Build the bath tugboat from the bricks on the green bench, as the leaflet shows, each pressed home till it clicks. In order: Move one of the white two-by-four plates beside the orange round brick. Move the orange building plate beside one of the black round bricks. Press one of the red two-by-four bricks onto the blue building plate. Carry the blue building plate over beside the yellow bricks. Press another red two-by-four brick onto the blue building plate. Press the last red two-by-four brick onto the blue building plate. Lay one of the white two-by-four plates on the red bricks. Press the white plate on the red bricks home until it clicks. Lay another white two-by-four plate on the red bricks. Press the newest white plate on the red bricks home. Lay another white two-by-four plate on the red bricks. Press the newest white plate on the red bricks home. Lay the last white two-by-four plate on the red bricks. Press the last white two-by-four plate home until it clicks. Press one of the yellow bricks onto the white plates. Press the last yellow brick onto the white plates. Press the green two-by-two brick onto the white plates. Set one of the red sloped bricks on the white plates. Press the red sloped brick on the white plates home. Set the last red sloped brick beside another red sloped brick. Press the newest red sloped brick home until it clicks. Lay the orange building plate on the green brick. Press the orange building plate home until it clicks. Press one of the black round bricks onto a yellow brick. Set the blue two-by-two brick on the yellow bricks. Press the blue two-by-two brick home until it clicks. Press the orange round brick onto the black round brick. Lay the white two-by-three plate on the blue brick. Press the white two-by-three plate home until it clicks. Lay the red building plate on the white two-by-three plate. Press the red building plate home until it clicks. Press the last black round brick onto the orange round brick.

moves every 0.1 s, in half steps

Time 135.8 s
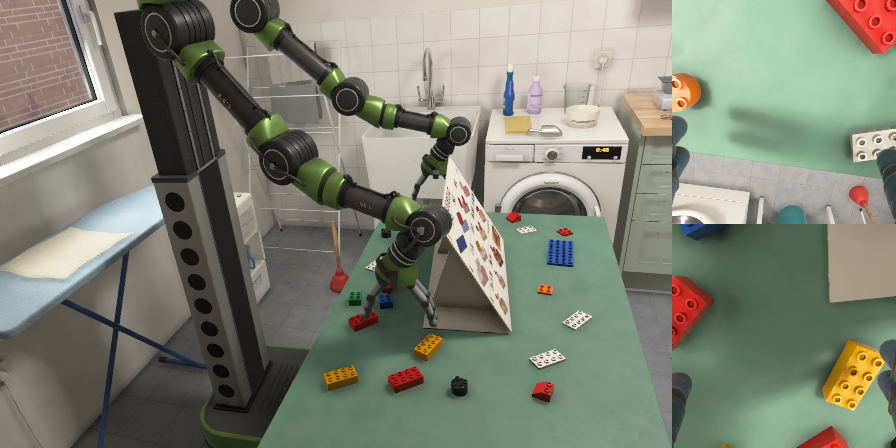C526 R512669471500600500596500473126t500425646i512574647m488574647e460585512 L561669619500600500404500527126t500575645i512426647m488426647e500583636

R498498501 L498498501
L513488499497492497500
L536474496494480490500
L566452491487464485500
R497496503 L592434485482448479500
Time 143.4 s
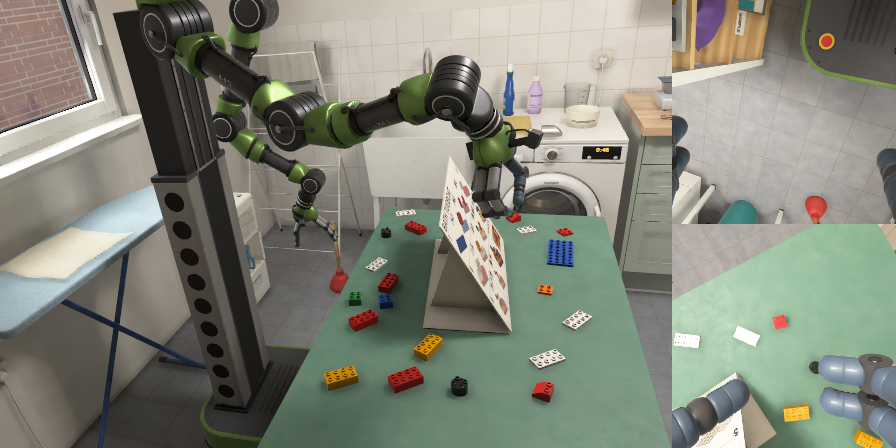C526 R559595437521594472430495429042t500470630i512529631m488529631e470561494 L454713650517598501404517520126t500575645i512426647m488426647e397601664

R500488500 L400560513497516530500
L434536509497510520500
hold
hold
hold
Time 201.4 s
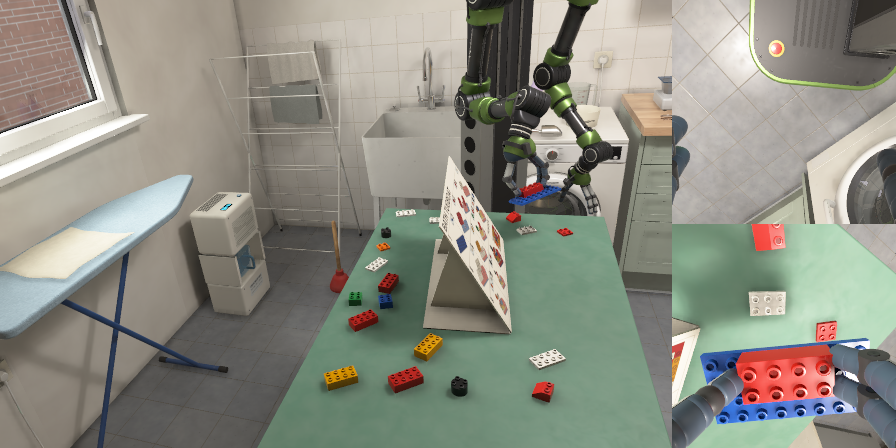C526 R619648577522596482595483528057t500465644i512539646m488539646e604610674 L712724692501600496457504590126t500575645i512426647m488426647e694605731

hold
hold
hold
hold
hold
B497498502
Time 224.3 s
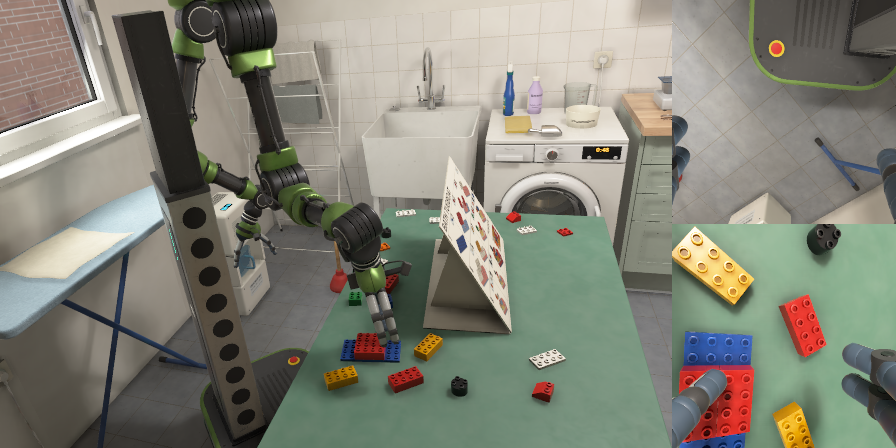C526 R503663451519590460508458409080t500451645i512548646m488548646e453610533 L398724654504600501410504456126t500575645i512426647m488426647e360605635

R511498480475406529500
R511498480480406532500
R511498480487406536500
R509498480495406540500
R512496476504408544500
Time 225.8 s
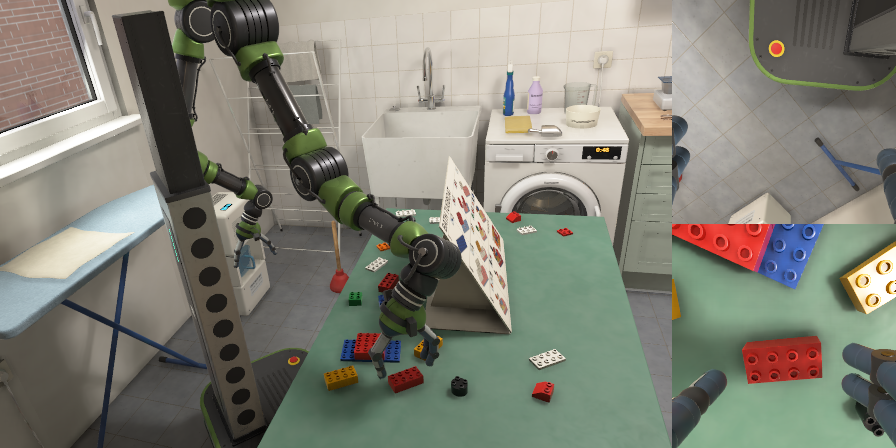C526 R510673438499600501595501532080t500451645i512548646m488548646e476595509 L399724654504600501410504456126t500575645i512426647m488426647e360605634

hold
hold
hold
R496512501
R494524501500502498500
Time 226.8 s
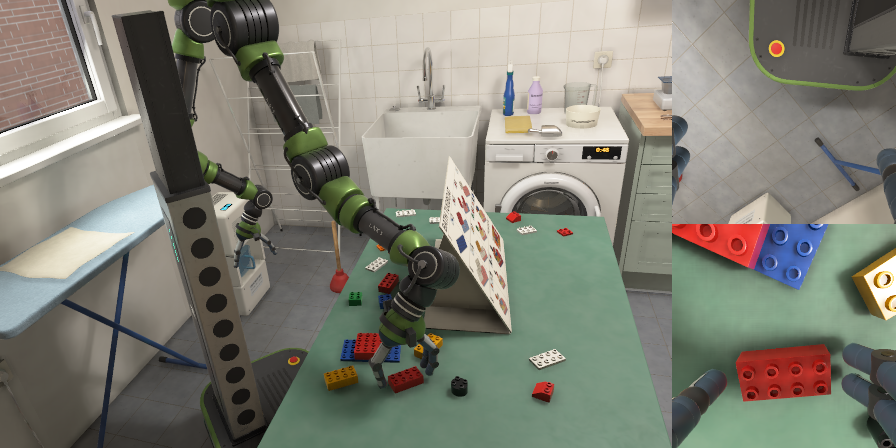C526 R509678437500600500595500532080t500451645i512548646m488548646e477594508 L399724654504600501410504456126t500575645i512426647m488426647e360605635

hold
R498500501
hold
Rt500508500i500491500m500491500
Rt500512500i500487500m500487500
Rt500512500i500487500m500488500
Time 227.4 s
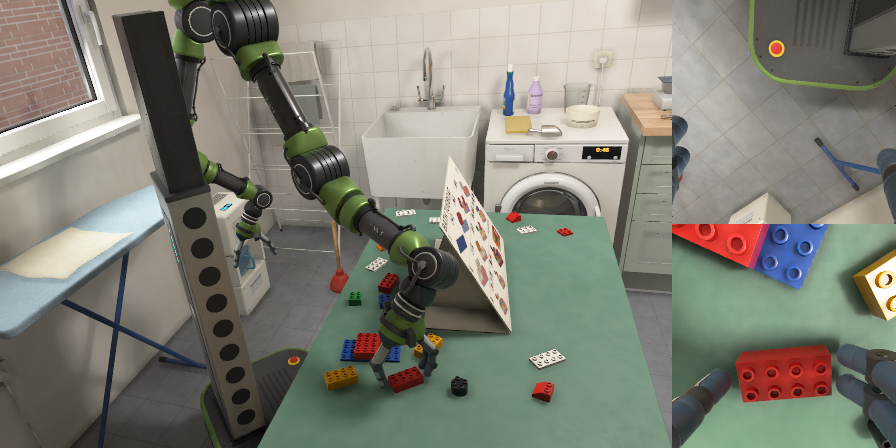C526 R509679437500600500595500532067t500457646i512542646m488541646e477594508 L399724654503600501410504456126t500575645i512426647m488426647e360605635

Rt500512500i500488500m500488500
Rt500505499i500497500m500496500
Rt500516497i500489499m500489499
Rt500527493i500481496m500481496
Rt500529492i500479495m500478495
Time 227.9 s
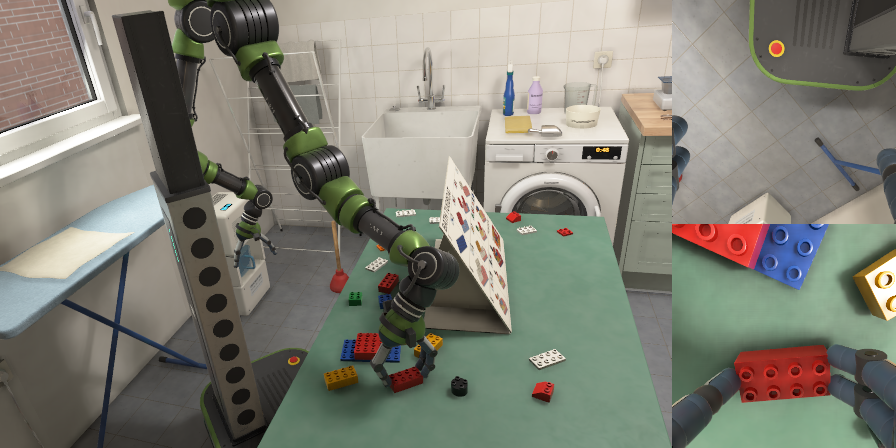C526 R509679437500600500595500532058t500462645i512537647m488537647e477594508 L399724654504600501410504456126t500575645i512426647m488426647e360605635

R495480505498496500500t500529492i500476495m500475495
R487446513498488500500
R468428531500468498500m500475494
R442434556500440498500
R418456579502416500500
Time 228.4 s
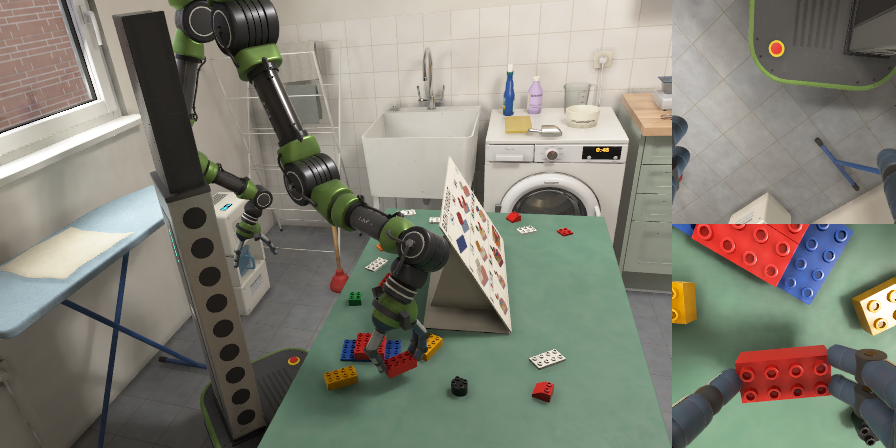C526 R506670441501600500589499546057t500463645i512537647m488537647e469602518 L399724653503600501410504456126t500575645i512426647m488426647e360605635

R404476592500402502500
R399490595500398502500
R399498595500396500500
R410514584500408500500
R434544562500432500500
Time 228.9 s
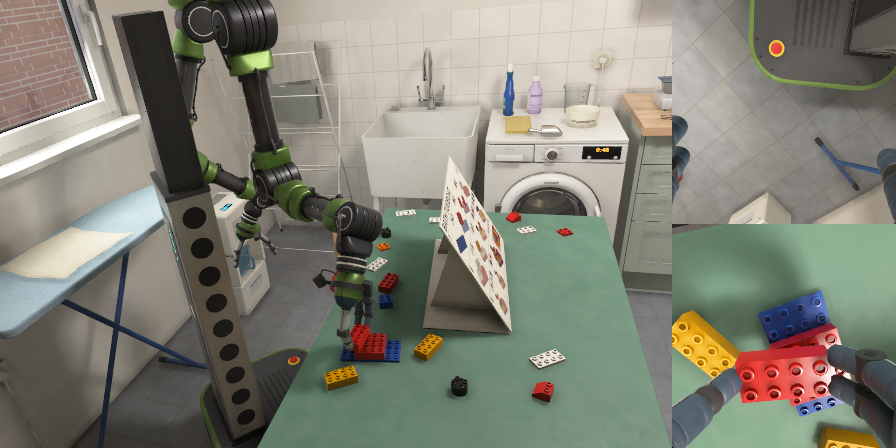C526 R485667460501600501536499593057t500463645i512537647m488537647e445613549 L398724654504600501410504456126t500575645i512426647m488426647e360605635

R460558538498458500500
R481548518
hold
hold
hold
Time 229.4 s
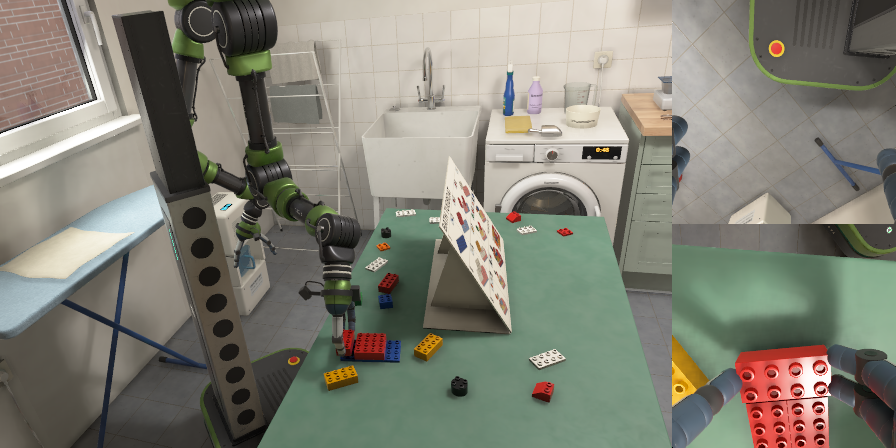C526 R480675465501600501518499598057t500463645i512537647m488537647e440613557 L398724654504600501410504456126t500575645i512426647m488426647e360605635

hold
R506500499502500500500
R511502498504498499500
R511504496
R507504497
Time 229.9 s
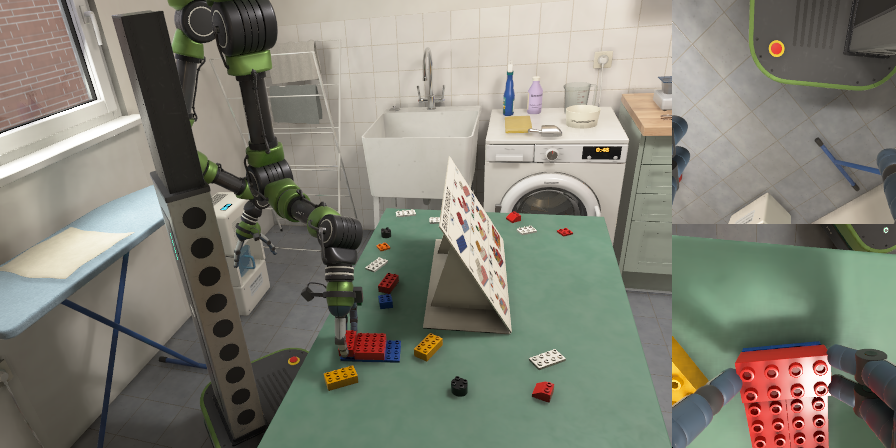C526 R482676465501600502517497598057t500463645i512537647m488537647e441613555 L398724654504600501410504456126t500575645i512426647m488426647e360605635

R502504499
R502504500
R500506502
R500506502
R498506501
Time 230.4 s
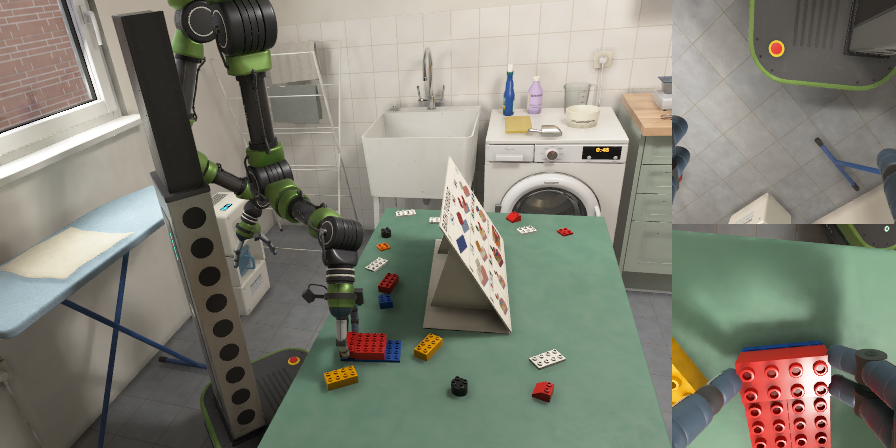C526 R482676465501600502517498598057t500463645i512537647m488537647e441613555 L398724654504600501410504456126t500575645i512426647m488426647e360605635

hold
hold
R500516502
R500526502
R500536502
R500544502
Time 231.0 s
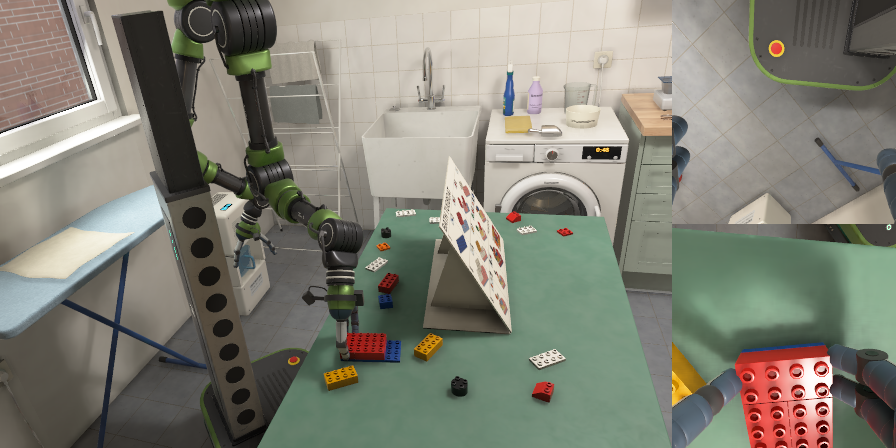C526 R482678464501600502517498598057t500464644i512538646m488538646e441613554 L398725654504600501410504456126t500575645i512426647m488426647e360605635

R500540502
hold
hold
hold
hold
R499510504t500514498i500487499m500487499
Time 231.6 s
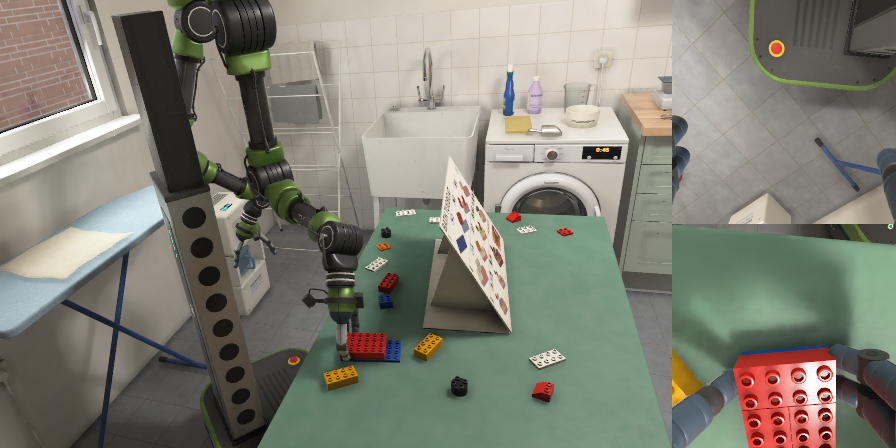C526 R482679464502600502517498599057t500464644i512538646m488538646e442613554 L398725654504600501410504456126t500575645i512426647m488426647e360605635

R499492504t500501500i500499500m500499500
R500486502t500499500i500502500m500501500
R500484502t500498500i500503500m500503500
R498484501t500497500i500504500m500504500
R497488503t500492500i500508500m500508500
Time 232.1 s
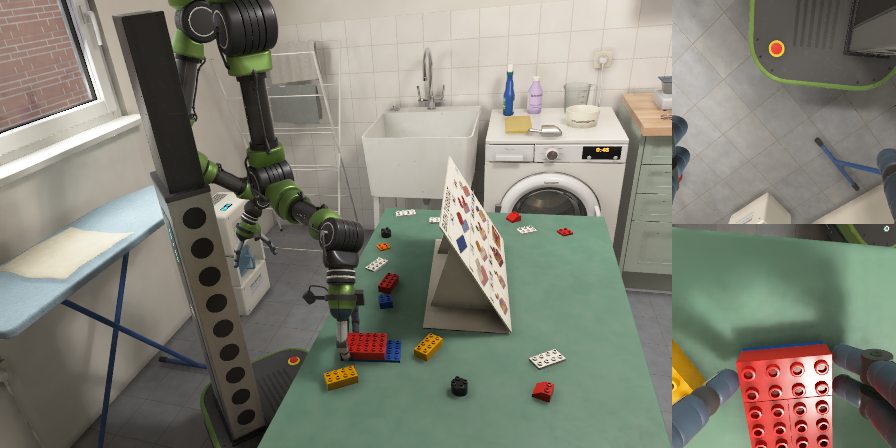C526 R482677465501600503517497598065t500460644i512542647m488542646e441613555 L399724653503600501410504456126t500575645i512426647m488426647e359605635

R497484503t500490501m500508500
R500480502m500505500
R500470500t500496501i500502500
R501464502
R512456528500504500500
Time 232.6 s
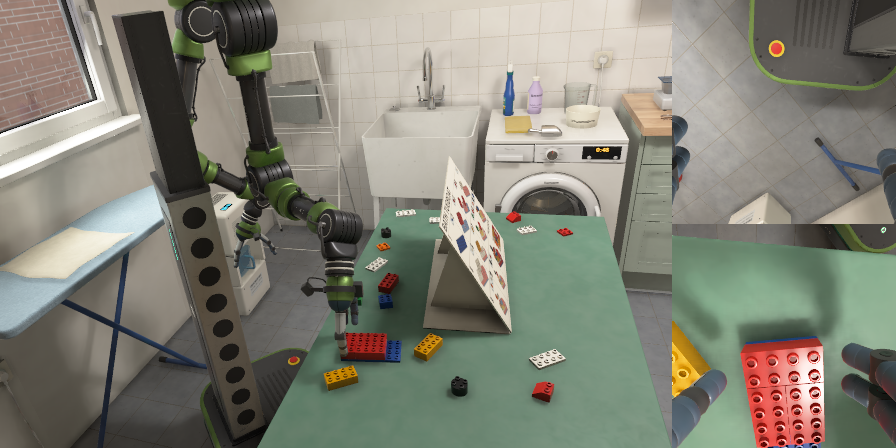C526 R482671465501600502517497598080t500451646i512548647m488548646e441613555 L398724654504600501410504456126t500575645i512426647m488426647e360605635

R529454558500508502500
R547464597500514502500
R561480623500518502500
R568494639500520500500
R569498644500522500500
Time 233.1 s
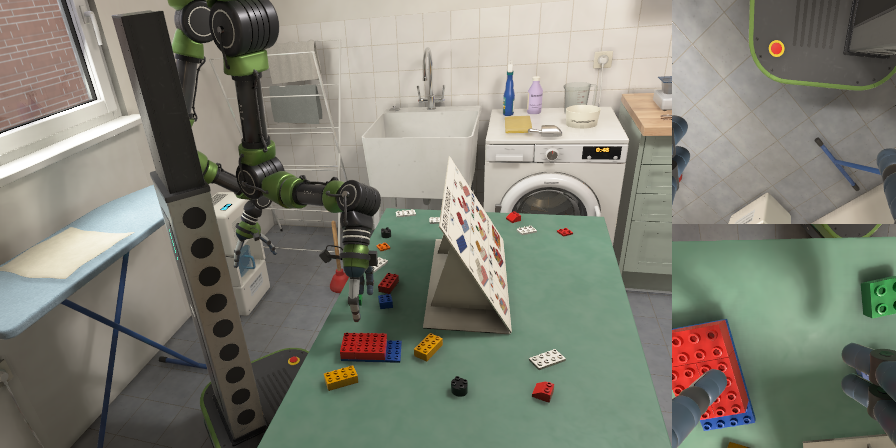C526 R493666487500600501528499596080t500451646i512548647m488548646e435612560 L398724654504600501410504456126t500575645i512426647m488426647e360605635

R569500644500522500500
R569500644500522500500
R571502642500522500500
R570506638500520500500
R558528612502518500500
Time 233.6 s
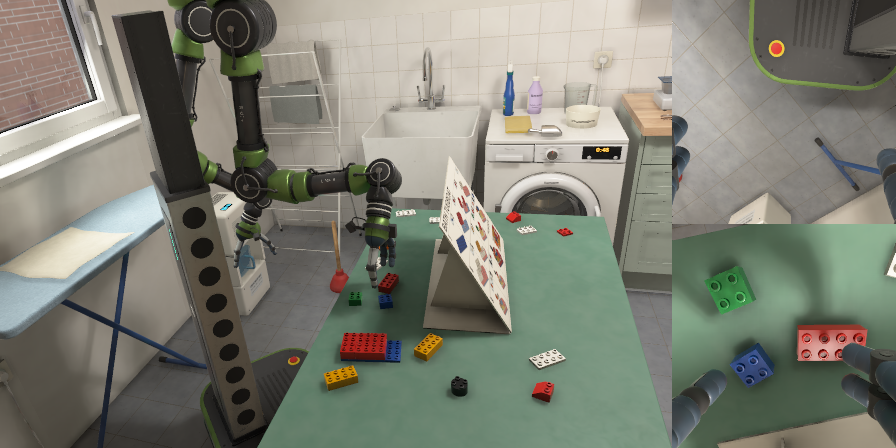C526 R508666517500600499543501590080t500451646i512548647m488548646e431612556 L398724654504600501410504456126t500575645i512426647m488426647e360605635

R540548581502512500500
R520544544
R508526518
hold
hold
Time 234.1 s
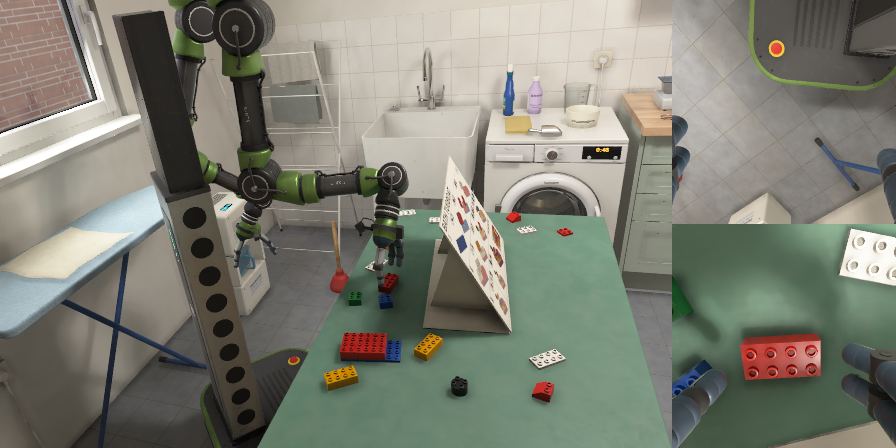C526 R511673525500600500546500589080t500451646i512548647m488548646e435613554 L398724654504600501410504456126t500575645i512426647m488426647e360605635

hold
R498516500502504499500
R499532498500508498500
R499538498
R498528500500504500500
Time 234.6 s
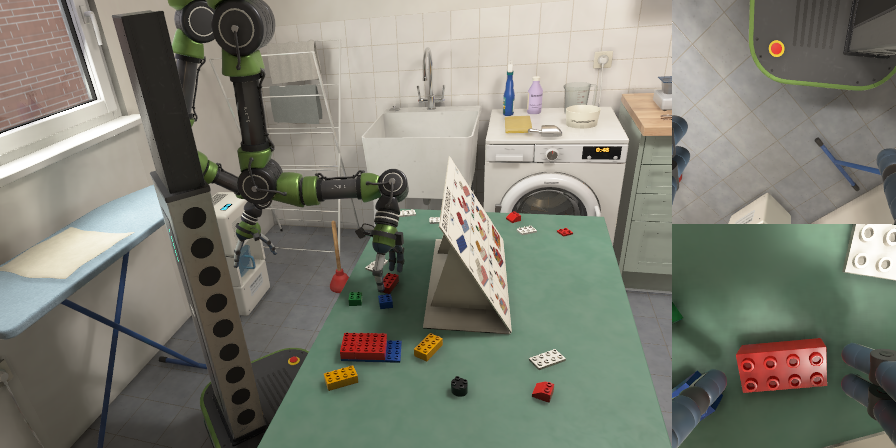C526 R511677524500600500549500587080t500451646i512548647m488548646e435613554 L398724654504600501410504456126t500575645i512426647m488426647e360605635

R498516500
hold
hold
hold
Rt500504500i500496500m500495500
Rt500512500i500488500m500487500
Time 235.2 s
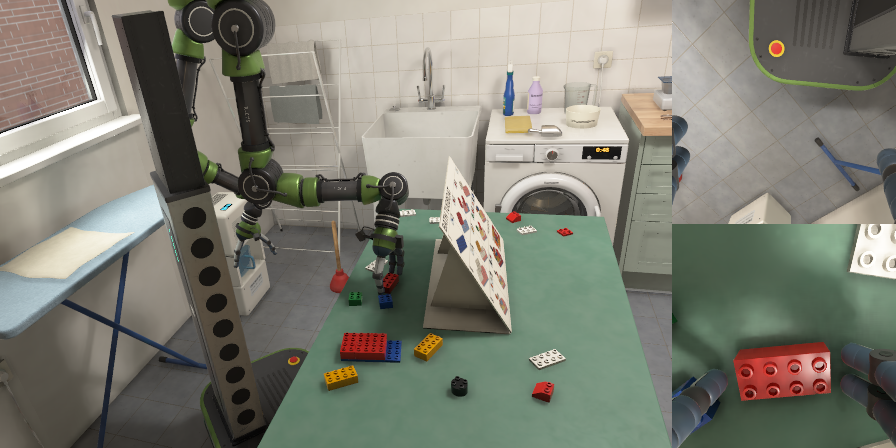C526 R511679524500600501550499587076t500453646i512546647m488546646e435613554 L398724654504600501410504456126t500575645i512426647m488426647e360605635

Ri500488500
Rt500512500i500488500m500488501
Rt500502500i500499500m500499500
Rt500512498i500492499m500491499
Rt500523494i500484497m500483496
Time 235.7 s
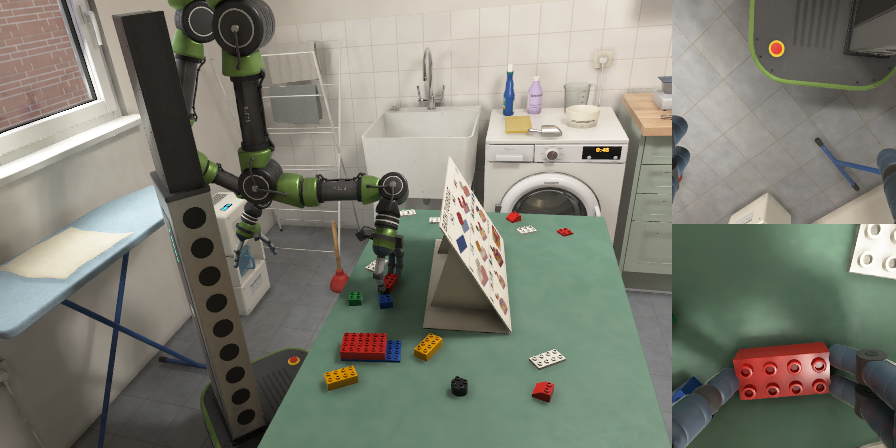C526 R511679524500600501550499587059t500461645i512538647m488537647e435613554 L398724654504600501410504456126t500575645i512426647m488426647e360605635

Rt500529491i500479495m500478495
R500494500t500527492i500478495m500477495
R499470494t500528492i500475494m500474494
R498444481500498500500
R496434446500492500500
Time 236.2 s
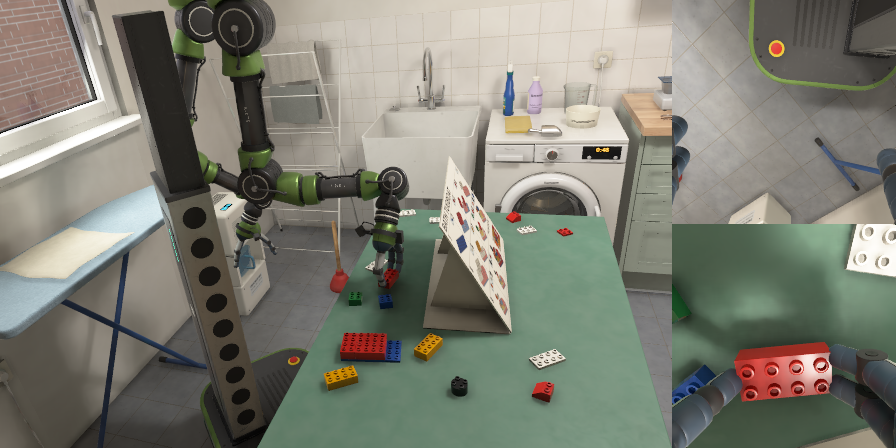C526 R511673523500600501549499587057t500463644i512538646m488538646e435613554 L398724654504600501410504456126t500575645i512426647m488426647e360605635

R493440408500486500500
R491460374500480500500
R490480358500478500500
R492494352500478500500
R492500352498478500500
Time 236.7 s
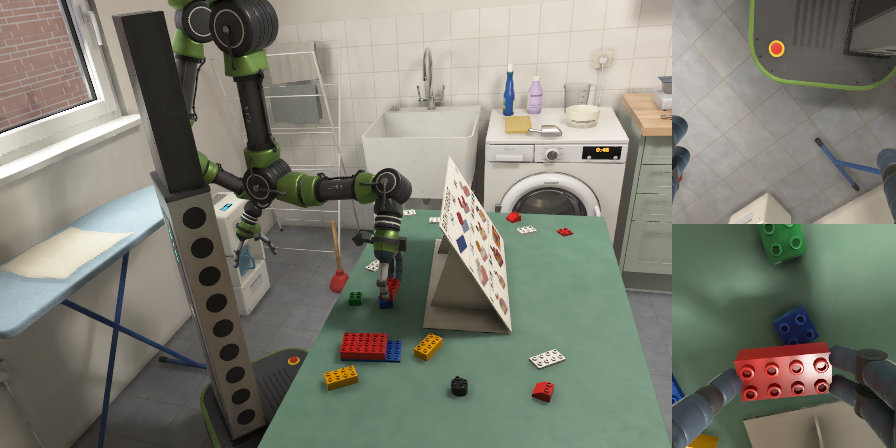C526 R510667496500600502536498593057t500463644i512538646m488538646e440613554 L398724654504600501410504456126t500575645i512426647m488426647e360605635

R492500352498478500500
R490500352498478500500
R490502352498478500500
R490510360498478500500
R494534396498484500500
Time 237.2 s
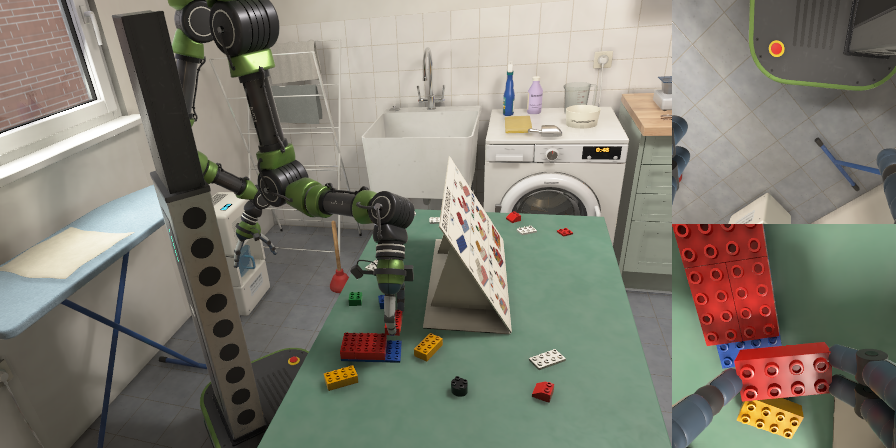C526 R508668466500600503521498598057t500463644i512538646m488538646e451612544 L398724654504600501410504456126t500575645i512426647m488426647e360605635

R496554437498490500500
R498550475
hold
R500508502
hold
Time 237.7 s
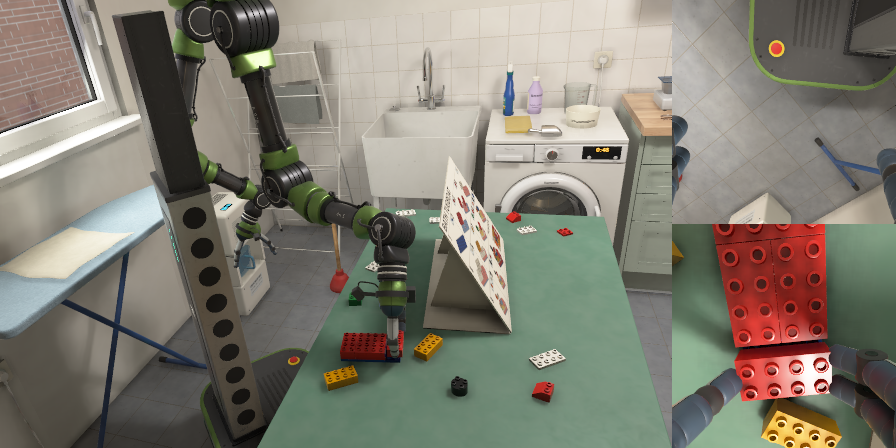C526 R508675460500600502518498598057t500463644i512538646m488538646e454611540 L398724654504600501410504456126t500575645i512426647m488426647e360605635

R500500502
hold
R496500499500498498500
R492502500501498496500
R489504502
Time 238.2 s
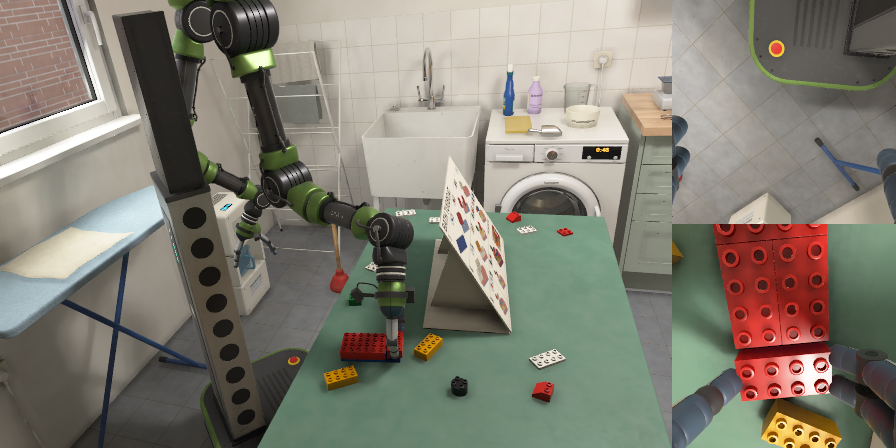C526 R508676460501600502517498598057t500463644i512538646m488538646e453611541 L399724654503600501410504456126t500575645i512426647m488426647e360605635

R489504502
R493504503
R498504501
R500506502
R500506500
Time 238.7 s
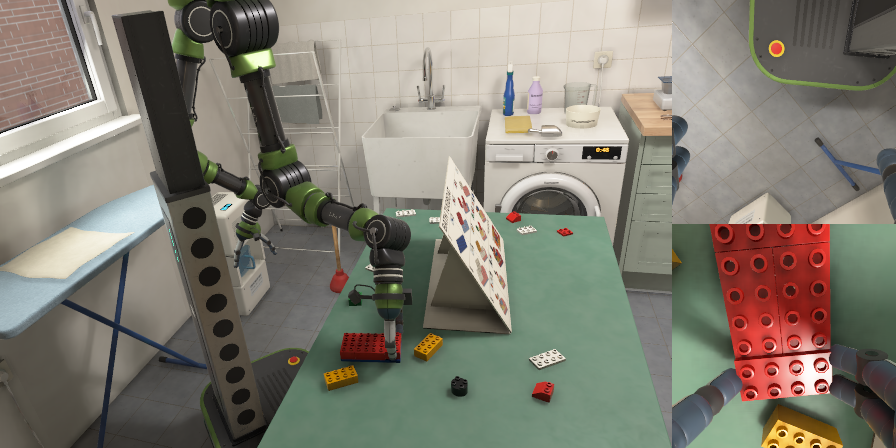C526 R507677460502600502517497598057t500463644i512538646m488538646e453612541 L398724654504600501410504456126t500575645i512426647m488426647e360605635

R500506500
hold
hold
R500516500
R500526502
R500536502
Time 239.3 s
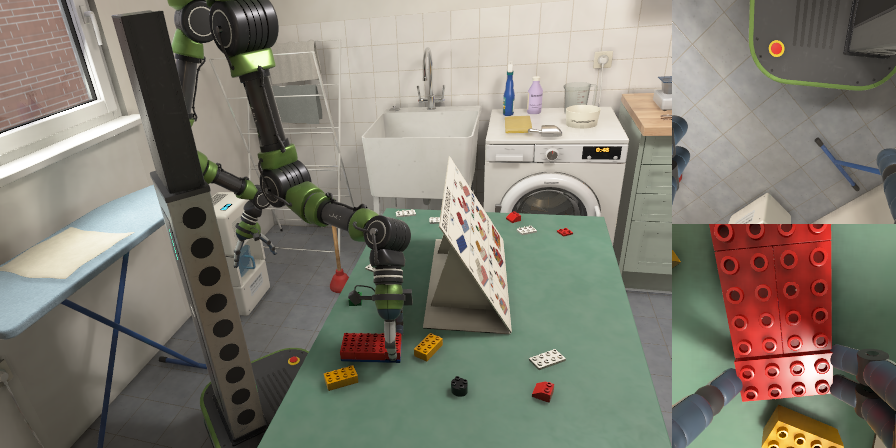C526 R507677460502600502517498598057t500464644i512538646m488538646e453611541 L398725654504600501410504456126t500575645i512426647m488426647e360605635

R500544502i500476496m500475495
R500540502
hold
R500534502
hold
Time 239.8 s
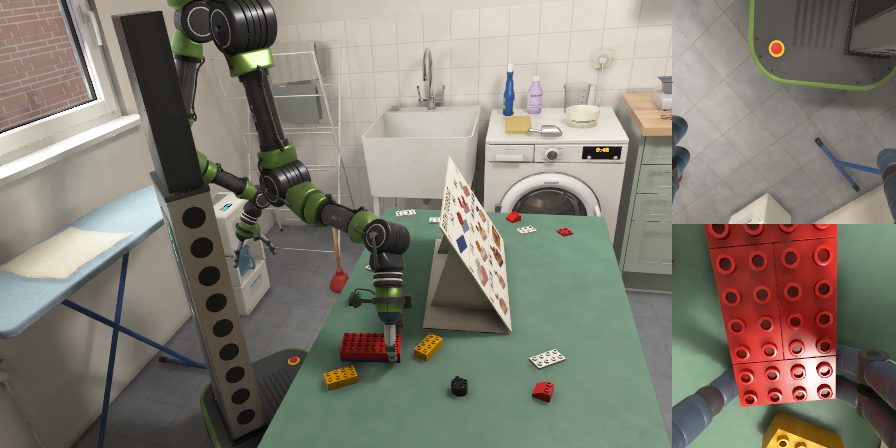C526 R507679460502600501517498598057t500464644i512538646m488538646e453611540 L398725654504600501410504456126t500575645i512426647m488426647e360605635

hold
hold
R500512502t500514498i500487499m500487499
R500494502t500501500i500499500m500499500
R500488502t500499500i500501500m500501500
R500486502t500498500i500503500m500503500
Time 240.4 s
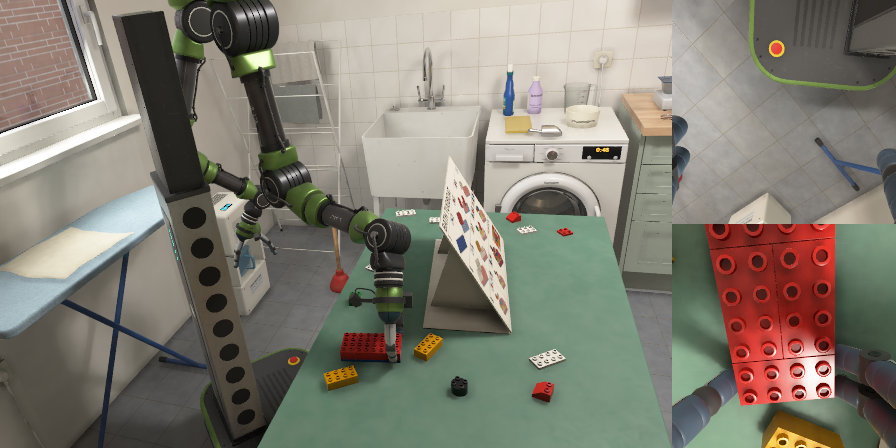C526 R507678460502600502517497598061t500462644i512540646m488540646e453612541 L399724653503600501410504456126t500575645i512426647m488426647e360605635

R498486501t500497500i500504500m500503500
R497486503t500492500i500508500m500508500
R497482503t500490501m500508500
R500478502m500505500
R500470500t500496501
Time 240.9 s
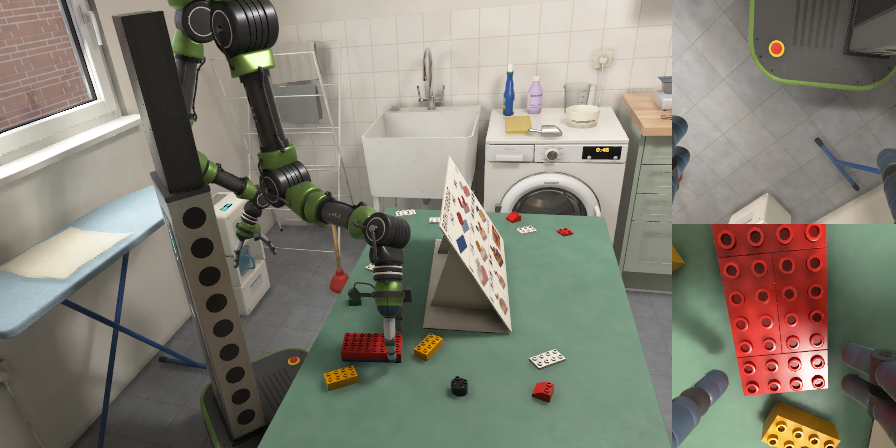C526 R507675460502600502517498598079t500452645i512548646m488548646e452612541 L398724654504600501410504456126t500575645i512426647m488426647e360605635

R500468500
R498474500
R498486501
hold
hold
R500498502
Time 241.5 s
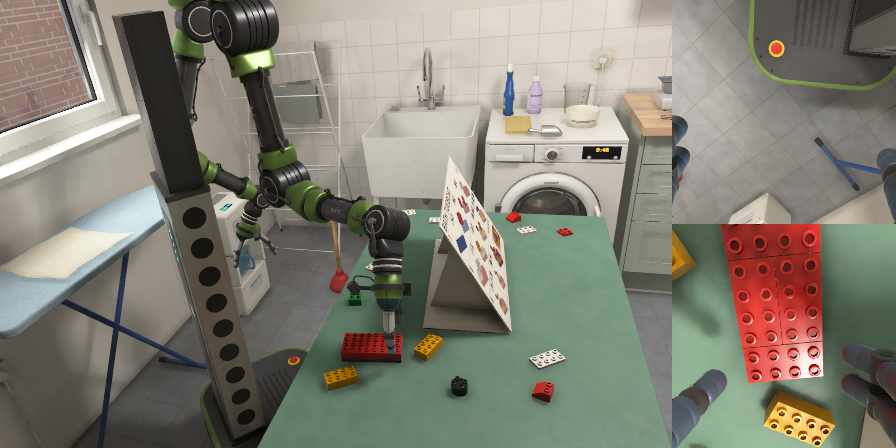C526 R507671460502600502517497598080t500451645i512548646m488548646e452612541 L398724654504600501410504456126t500575645i512426647m488426647e360605635

hold
Rt500499501i500501501m500502501
Rt500492502i500508502m500508502
Rt500485502i500516502m500517502
Rt500479500i500518500m500518500
Rt500482499i500517499m500517499
Rt500489498i500511498m500511498
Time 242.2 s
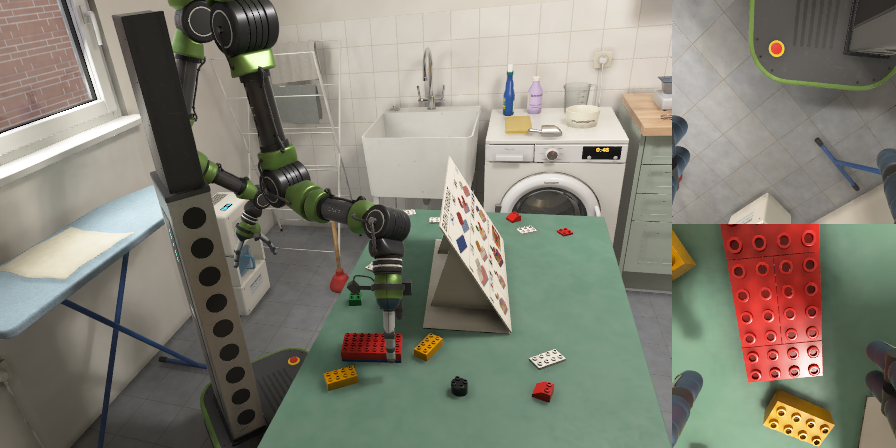C526 R507671460502600502517497598121t500430647i512567648m488568648e452612541 L398724654504600501410504456126t500575645i512426647m488426647e360605635

Rt500495499
hold
Ri500501500
R501490513t500509500i500491500m500492500
R506472536t500512500i500487500m500488500
R512466573498498500500t500511500m500488500
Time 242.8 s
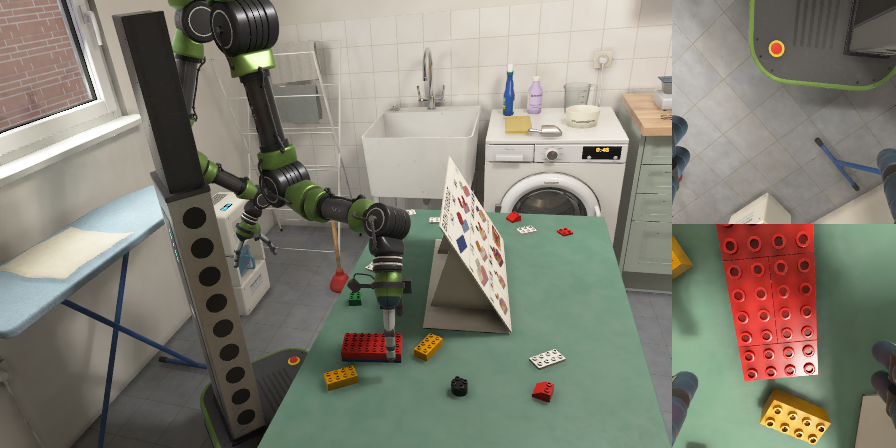C526 R507670462502600502517497598116t500432646i512565647m488566647e452612542 L398724654504600501410504456126t500575645i512426647m488426647e360605635

R518474613498496500500t500510499i500489499m500489499
R524488643t500511500i500488500m500489500
R527496656498496500500t500511500i500488500m500488500
R528498659498496500500t500511499i500487498m500488499
R528500659498496500500t500511498i500488493m500488495
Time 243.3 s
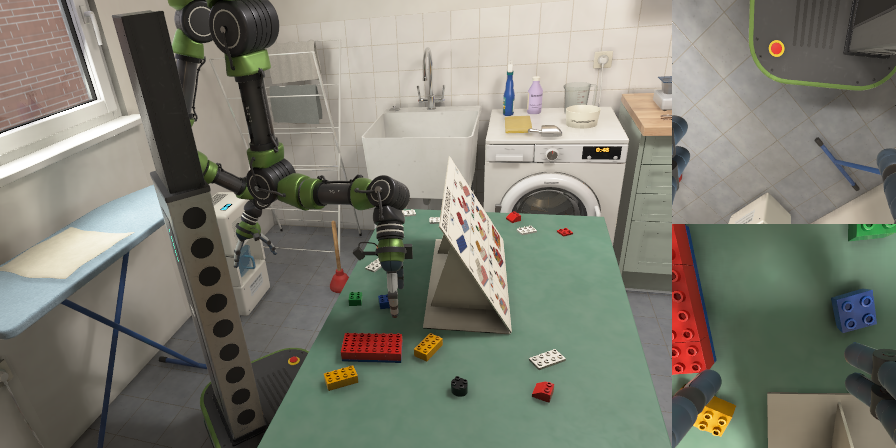C526 R512666490502600500515500599082t500448646i512548646m488549646e441613554 L398724654503600501410504456126t500575645i512426647m488426647e360605635

R528500659500496500500t500511493i500487488m500488490
R528500659500496500500t500513487i500487486m500487485
R528500659500496500500t500513486i500491491m500489489
R528500659500496500500t500510490i500496495m500496493
R528500659500496502500t500504495i500498499m500497498
